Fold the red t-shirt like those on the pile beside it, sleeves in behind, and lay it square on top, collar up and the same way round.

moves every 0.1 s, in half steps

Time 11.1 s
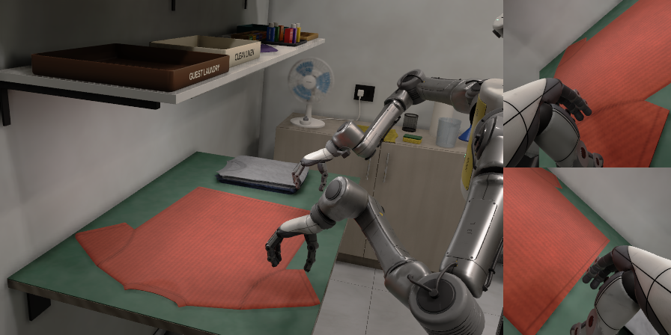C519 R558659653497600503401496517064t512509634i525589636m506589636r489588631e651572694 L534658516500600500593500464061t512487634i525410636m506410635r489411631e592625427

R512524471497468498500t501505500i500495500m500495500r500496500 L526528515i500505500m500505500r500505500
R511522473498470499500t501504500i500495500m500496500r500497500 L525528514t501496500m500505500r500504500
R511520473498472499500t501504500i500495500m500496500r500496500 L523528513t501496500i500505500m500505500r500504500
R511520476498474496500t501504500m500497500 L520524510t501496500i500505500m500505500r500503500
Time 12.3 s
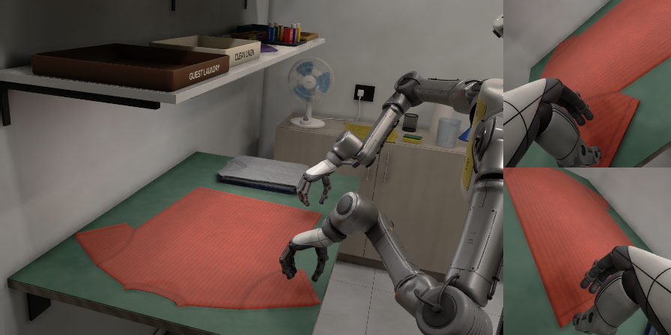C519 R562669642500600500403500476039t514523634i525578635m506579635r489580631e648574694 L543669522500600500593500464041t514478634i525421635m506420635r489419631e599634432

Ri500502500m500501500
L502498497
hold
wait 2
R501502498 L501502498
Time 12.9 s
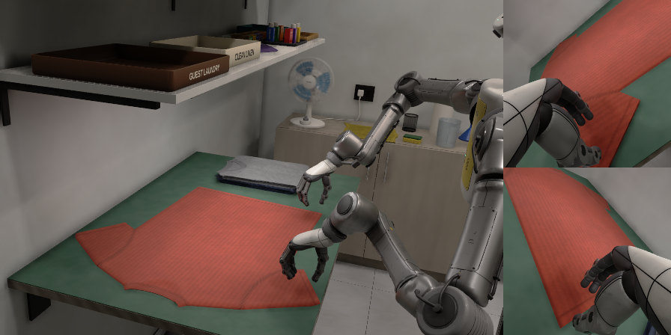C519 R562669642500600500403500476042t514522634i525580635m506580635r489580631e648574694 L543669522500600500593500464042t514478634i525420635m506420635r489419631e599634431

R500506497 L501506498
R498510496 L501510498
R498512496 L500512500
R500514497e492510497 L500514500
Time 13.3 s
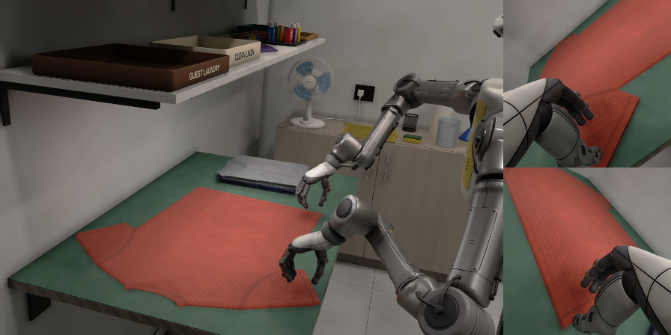C519 R562671642500600500403500476042t514522634i525580635m506580635r489580631e648576693 L542671522500600500593500464042t514478634i525420635m506420635r489419631e600635431

R500514497e491512496 L501514498
R498514496e491512496 L501514498
R499514494 L501514498
R499514494 L501514498
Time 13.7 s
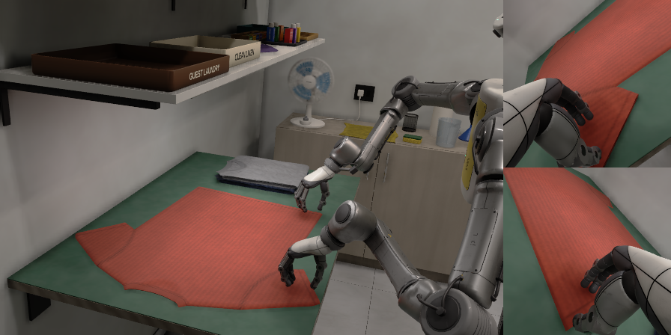C519 R561675641500600500403500476042t514522634i525580635m506580635r489580631e646579692 L542675522500600500593500464042t514478634i525420635m506420635r489419631e601636432

R498512496 L501514498
R498510499 L501512498
R501508498 L500508500
hold
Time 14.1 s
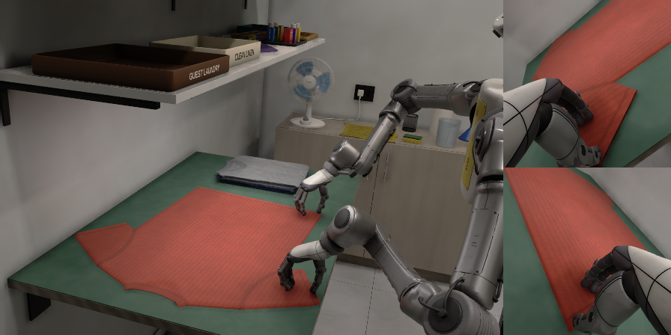C519 R560678641500600500403500476042t514522634i525580635m506580635r489580631e646581692 L542677522500600500593500464042t514478634i525420635m506420635r489419631e602636432

R501500498 L501500498
hold
hold
R501500498
R501502498 L502502501
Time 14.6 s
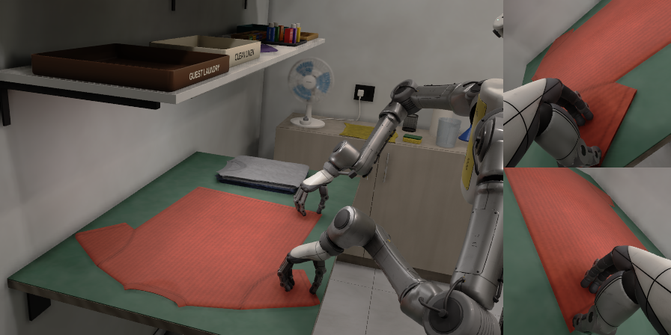C519 R560678641500600500403500476042t514522634i525579635m506580635r489580631e646582692 L542678521500600500593500464042t514478634i525420635m506420635r489419631e602636432

R501504498 L502504501
L501504498
Rt500501499
R501504498
hold
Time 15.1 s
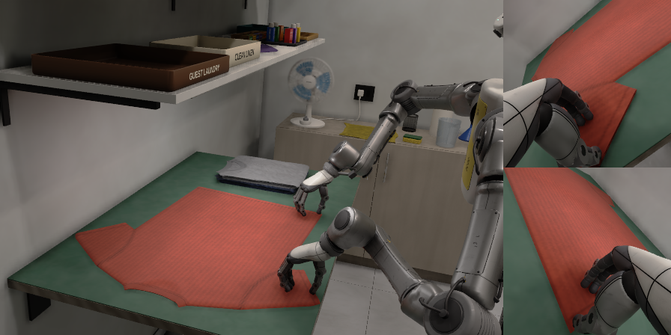C519 R560678641500600500403500476042t514521634i525579635m506579635r489580631e645582692 L542678522500600500593500464042t514478634i524420635m506420635r489419631e603637432

Lm501500500
Ri500499500m500499500r500498500 Lt500499500i501501500m501501500r500502500
Rt500503500m501500500r500497500 L500504500500500500500t500497500i500501500r500504500
R500504497499500502500t501511498i500495499m500498499r500495500 L500502500500500503500t501489498i500506499m500503499r500506500
R498504499t502523496i499489498m500494499r500496500 L498502499t502477495i499511498m499506499e496498499
R498504499t503533491i499483496m500491498r500497500 L497504500t503468490i499517496m499509498
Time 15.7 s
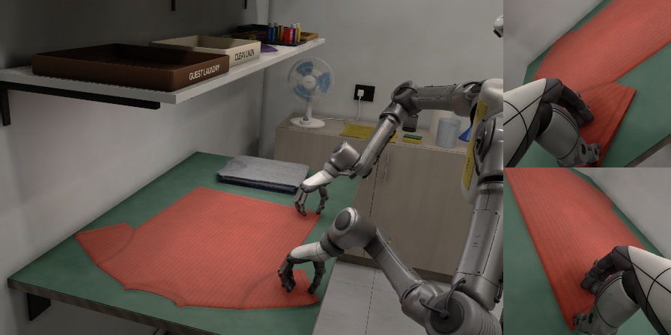C519 R560678640499600500403499476032t515527633i524575634m506577634r489575631e646583692 L542678522499600500593501464029t515469633i525426634m507423634r489425631e603637432

R497502498t502528491i499485496m500491498r500497500 L496502502t502474491i499515496m500509498r500503500
R498500499t501517494i499488497m500491499r500494500 L497500500t500485494i499511497m500508498r500505500
R500498500t498505499r500493500 Lt498495499i499506499m500506499r500506500
R498498499t498501501i500496500m500495500r500494500 L500498500t498496500m500504500r500505500
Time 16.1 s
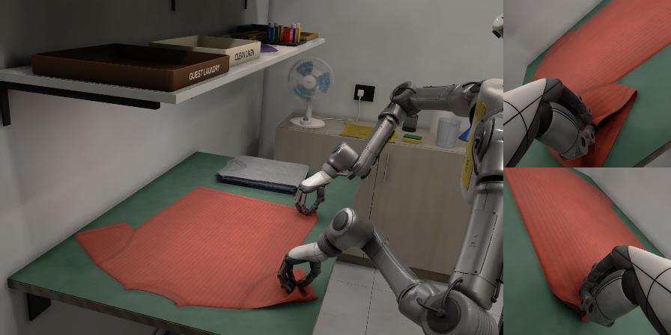C519 R559679640499600500403499476000t520552626i523562632m506566633r489570631e645583691 L541679522499600500593501464000t519450627i524435632m506433632r489430631e602637432

Rt498500502m500496500r500494500 L499498502t498497500r500504500
R498500499t498498502i500496500 L497498500t499497500i500507499m500502501r500504500
R497500498t498498502m500498501r500496500 L497500500t499497500m500502501r500504500
R497500498t498498502r500496500 L497500500t499494498i500508498m500503500
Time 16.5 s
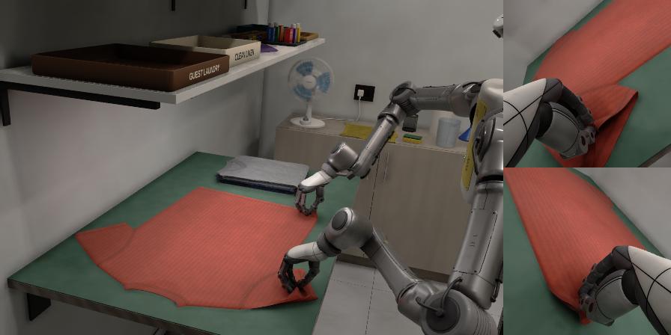C519 R558679640499600500403499476000t519549629i524560633m506563633r489564631e644583691 L540679522499600500593501464000t519451629i524437634m506436633r489435631e601637433

R497500498t498499501m500499501 L497500500t499493498m500503500r500503500
R497500498t499502500i500496499m500499500r500497500 L497500500t500490496i499509497m500504499r500503500
R497500498t499505499i500495499m500498500 L497500500t500489496i498510497m500504499
R497500498t500508497i499493498m500498499 L496500502t500486494i498512496m500505499r500502500
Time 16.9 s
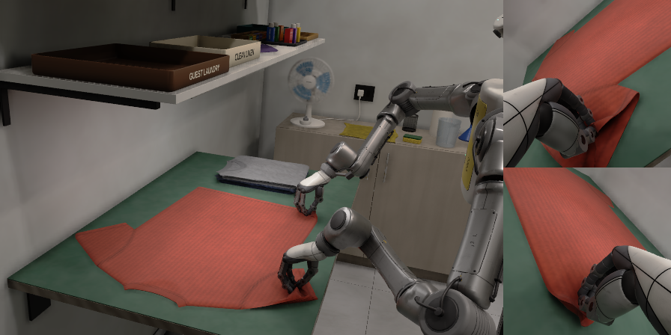C519 R558679640499600500403499476000t519548630i524559633m506560633r489560631e644583691 L539678523499600500593501464000t519451630i524438634m506439633r489438631e601637433

R497500498t500514494i499490497m500496499r500498500 Lt501483492i498514495m500505498
R497500498t501516492i498488495m500495498 L497500500t501482491i498515494m500505498r500502500
R497500498t501518491i498487495 L497500500t501481491m500505498
R497500498t501518491i497486494m500496499r500498500 L496500502t501481491
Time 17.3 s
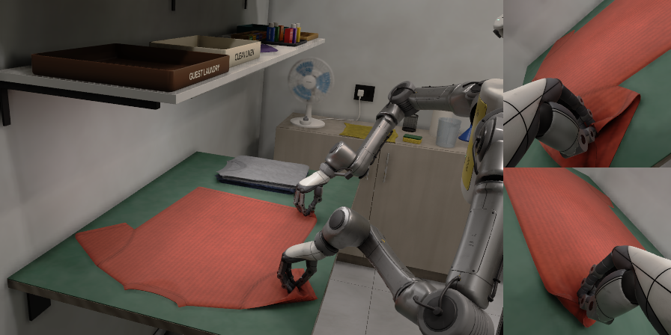C519 R557678640499600500403499476000t519550630i524558634m506557632r489558631e643583691 L539678523499600500593501464000t519451630i524438634m507440633r489440631e600637433

Rt501518491 Lt501481491i498516494m499506498r500501500
Rt501518491 Lt501481491
Rt501519491i498485494m499497499 Lt501481491r500501500
Rt501519491r500499500 Lt502480490
Rt501519491m500496499 Lt502480490i498517493m500506497r500501500
Rt501519491i499483493 Lt502480490
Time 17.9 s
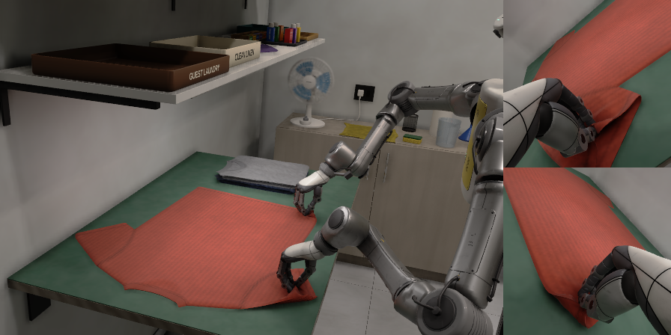C519 R556678639499600499403499476000t519551630i523559635m506555632r489556631e643583691 L538678523499600500593501464000t519451630i524438635m506441634r489442631e600637434

Rt501520491r500499500 Lt502480490
Rt502520490m500496498 Lt502480490
Rt502520490i496483493r500498500 Lt502479490
Rt502520489 L501500498t502479490
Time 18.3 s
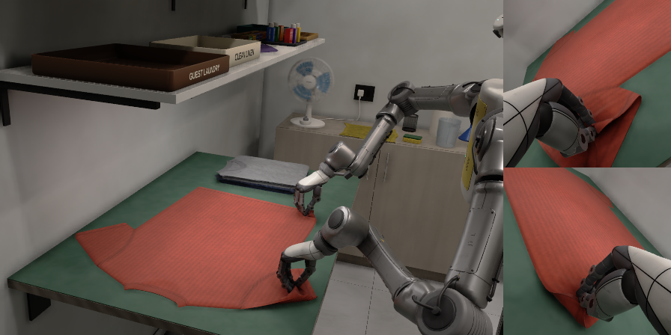C519 R556678640499600500403499476000t519552631i525559635m507554633r489555632e643583691 L538678523499600500593501464000t519451630i524438635m506441634r489442631e600637434

R501496498500502500500t502520489i497482492m499496498 L501486498t502479490
R500488500500504500500t502520489 L498468499t502479490r500501500
R499482502500506500500t502520490 L496458502t502479490i498518493
R500478500500506500500t501519491i493484493 L495456504t502479490
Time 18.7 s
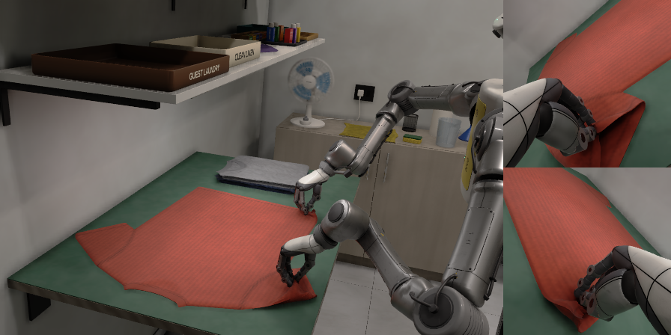C519 R556676640499600499402499479000t520555629i530556634m506552632r489554631e643582691 L537673523499600500593501464000t519450631i525437635m506441634r489443631e598635433

R498478499500506500500t501517491m500497499r500499500 L492454504t502479490
R496478502502508501500t501517491i493484493 L489456504t502479489m500507497r500501500
R493478502502508501500t501517490i496479491r500502500 L485458506t502479489e465482506
R493478502500506500500t501518491m500497499 L482458507t502479490i496518493m500508497
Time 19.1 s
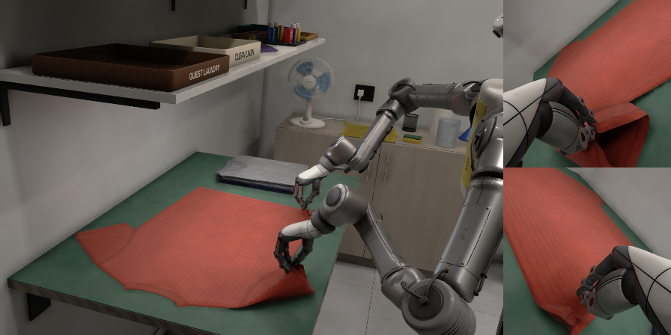C519 R555672640499600500401499484000t520555630i525561636m506551632r489553631e643580691 L535663524499600500593501464000t519450631i526438635m506441634r489444631e591632434

R493480502500506500500t501518491 L480460507t502479490
R493482502500506500500t504517490 L478460509t502479489
R490480503500506500500t503512493i501481493m500499500e487484498 L477460510t502478489i497519492r499501500
R489482504500506500500t501504497i502486496m500502501e482480497 L474464511t502477489m499509497
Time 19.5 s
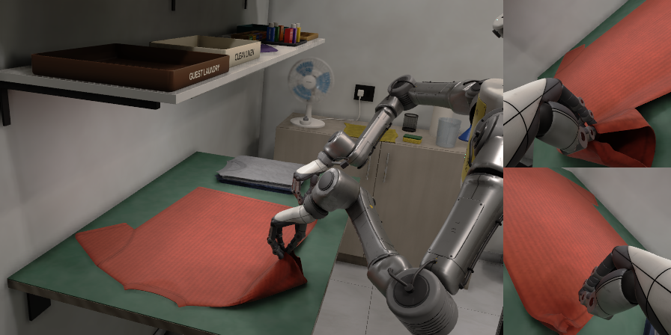C519 R553668641499600500401499489000t520554630i523561637m506551632r489555632e642577691 L530655527499600500593501464000t519450631i526439636m506441634r489444631e584629437

R495488504t499495500i501492498m500504502e490492497 L482478507t502477488i496519492m499509496r500501500
R500494500500502500500t498490502i499498499m500505502 Lt502477488r500501500
Ri499499500 L503496500t502477488r500501500
Lt502477488
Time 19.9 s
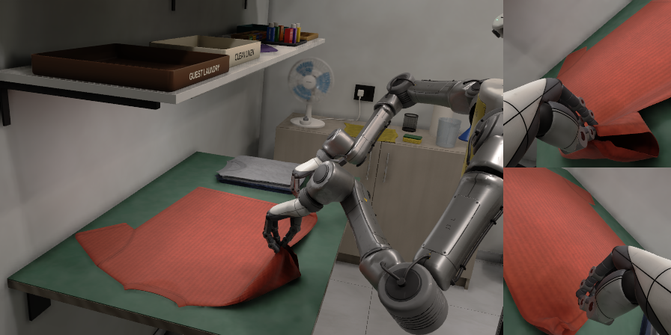C519 R552666641499600500400499491000t518547631i525558636m506555634r489555632e641576691 L527652527499600500593501464000t519450631i526439636m505442635r488445631e581628438

L501498498t502477488i496519492
Rt498491501i500499500m501500501 Lt502477488
Rt499495502i500498500m501499501 Lt502477488
L503498500t502477488
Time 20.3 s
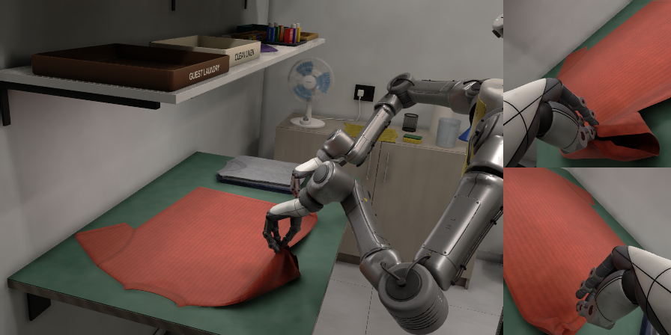C519 R552666641499600500400499491000t517540632i525558636m506556635r489555632e641576691 L527652527499600500593501464000t519450631i528440636m505442635r488446631e581628438

Rt500499501m500499500 Lt502477488
Rt500502500 Lt502477488
Rt500503500i500499499 Lt502477488
Rt500501500i500505499m500505500r500505500 Lt502477488
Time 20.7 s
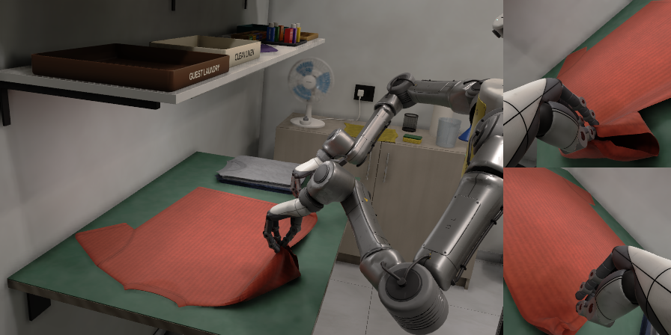C519 R552666641499600500400499491000t517540634i525555636m507555635r489556632e641576691 L527652527499600500593501464000t519450631i528440636m505442635r488446631e581628438

R504500498500502500500i500507500m500507500r500507500 Lt502477488
R508502496500506500500t500500501i500504500m500504500r500504500 Lt502477488
R509504494500508500500t500497501i500504500m500505500r500505500 Lt502477488
R510504497502506501500t500498500m500502500r500502500 Lt502477488
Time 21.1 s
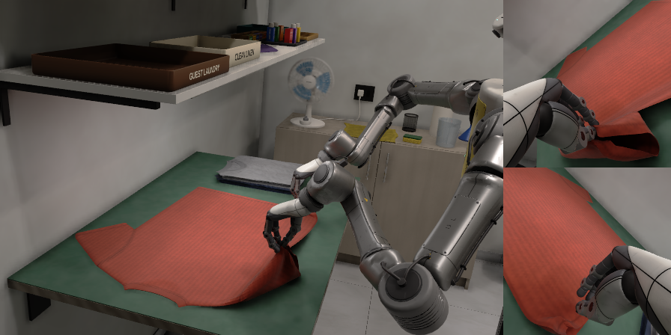C519 R553667641499600500400499495007t517539634i525561635m507562635r489562631e642577691 L527652527499600500593501464000t519450631i528440636m505442635r488446631e581628438

R510504497502506501500t499495500i500506500m500506500r500506500 Lt502477488
R508504496500506500500t500499500i500501500m500501500r500501500 Lt502477488
R508504493499506502500t499497500i500503500m500503500r500504500 Lt502477488
R508504496500508500500t500499500i500501500r500501500 Lt502477488
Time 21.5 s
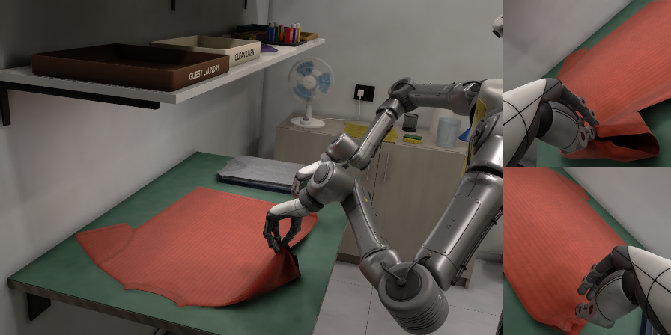C519 R554668640498600500400498500013t516536634i525565635m507565635r489566631e643580691 L527652527499600500593501464000t519450631i528440636m505442635r488446631e581628438

R510504497500508500500t499495500i500505500m500505500r500505500 Lt502477488
R508504496500506500500t500499500i500501500m500501500r500501500 Lt502477488
R509504494502506501500t499496500i500504500m500504500r500504500 Lt502477488
R509504494502506501500t500499500i500501500m500501500r500501500 Lt502477488
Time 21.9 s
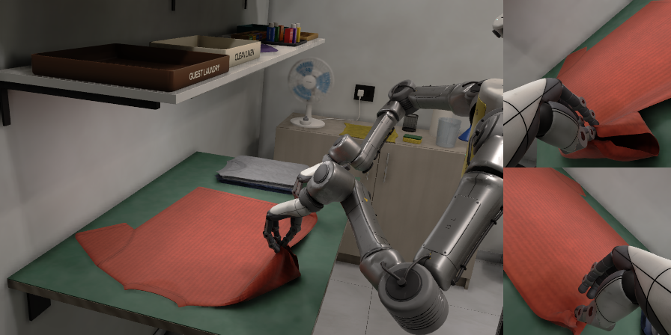C519 R556670639498600500400498505020t516532634i525569635m507569635r489570631e643582691 L527652527499600500593501464000t519450631i528440636m505442635r488446631e581628438

R508504496500506500500t499496500i500505500m500505500r500504500 Lt502477488
R508502496500506500500t500499500i500501500m500501500r500501500 Lt502477488
R509502494499506502500t499496500i500504500m500504500r500504500 Lt502477488
R509504494499508502500t500499500i500501500m500501500r500501500 Lt502477488
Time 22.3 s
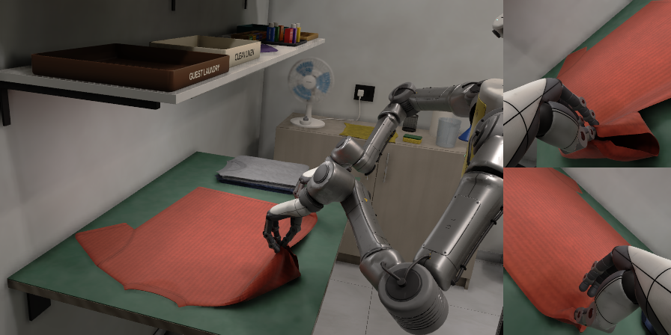C519 R557671638498600500401498510027t515529634i525572635m507572635r489573631e644584691 L527652527499600500593501464000t519450631i528440636m505442635r488446631e581628438

R508504496500508500500t499496500i500504500m500504500r500504500 Lt502477488
R508504496500506500500t500499500i500501500m500501500r500501500 Lt502477488
R508504496502506501500t499496500i500504500m500504500r500504500 Lt502477488
R508504496502506501500t500499500i500501500m500501500r500501500 Lt502477488
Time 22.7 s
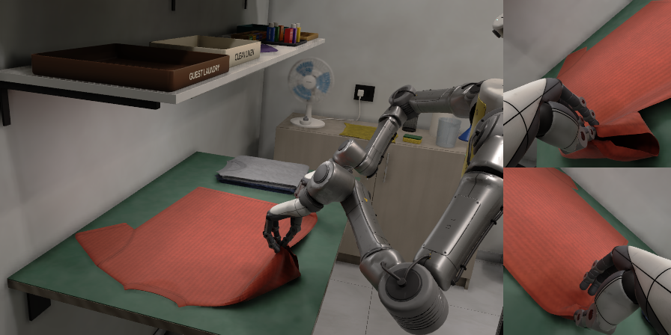C519 R559672638497600500401497515033t515527634i525575635m507575635r489576632e645586690 L527652527499600500593501464000t519450631i528440636m505442635r488446631e581628438

R507506498t499496500i500504500m500504500r500504500 Lt502477488
R504510498t500499500i500501500m499500500r500501500 Lt502477488
R503514500t499496500i500504500m500504500r500504500 Lt502477488
R500516500t500499500i500501500m500501500r500501500 Lt502477488
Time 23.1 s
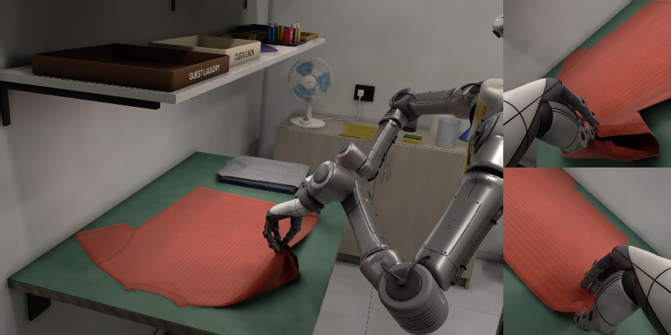C519 R559675638497600501401497516038t514524634i525578635m506578635r489579632e645589690 L527652527499600500593501464000t519450631i528440636m505442635r488446631e581628438

R500516500t499496500i500503500m500504500r500504500 Lt502477488
R501516498t500499500i499500500m500501500r500500499e492504497 Lt502477488
R503512500t499496500i500503500m500504500r500503500e492502497 Lt502477488
R503510500t499494500i500506500m500506500r500506500e495506496 Lt502477488
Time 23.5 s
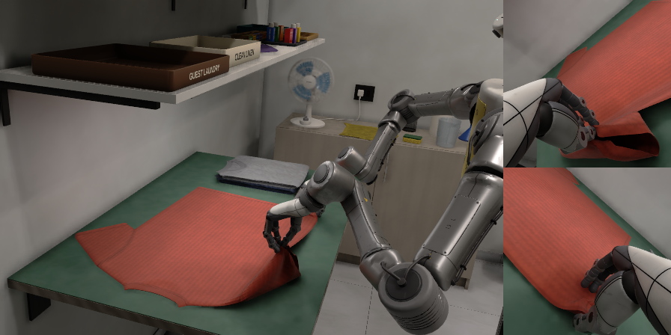C519 R559678638497600501401497516042t514522634i524580635m507580635r489580631e644590689 L527652527499600500593501464000t519450631i528440636m505442635r488446631e581628438

R503506500t499491500i500510500m500509500r500510500e498510496 Lt502477488
R503504500t498490500i500510500m500509500 Lt502477488
Rt498489500i500508500m500507500 Lt502477488
Rt498489500 Lt502477488
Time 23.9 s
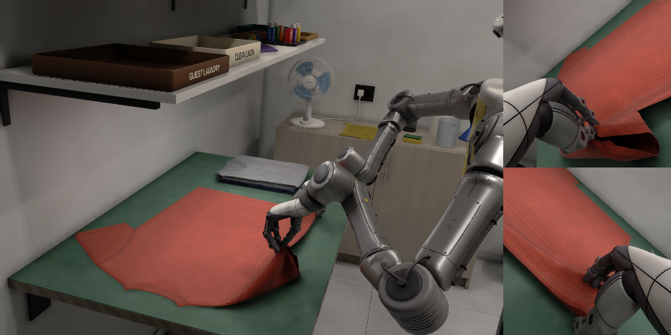C519 R559678637497600501401497516058t513517634i525591635m507591635r489590631e644591689 L527652527499600500593501464000t519450631i528440636m505442635r488446631e581628438

Rt498489499m500503500 Lt502477488
Rt498489499i500499500m500501500 Lt502477488
Ri500498500 Lt502477488
Rt499496500i500499500r500499500 Lt502477488
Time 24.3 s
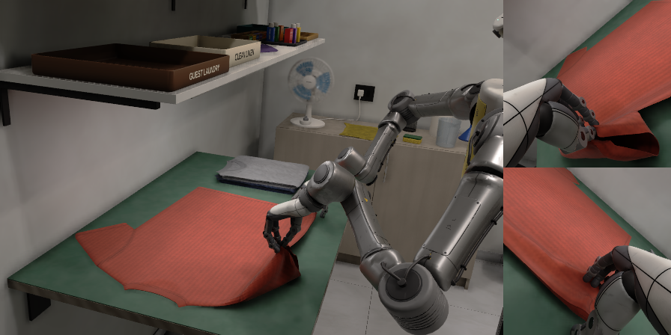C519 R559678637497600501401497516068t512508633i525592635m507592635r489590631e644591689 L527652527499600500593501464000t519450631i528440636m505442635r488446631e581628438

Rt501504501i500496500m500496501r500496500 Lt502477488
R503502500t501505501i500495500 Lt502477488
Rt501506501m500495500 Lt502477488
Rt501505500i500497500m500495500 Lt502477488
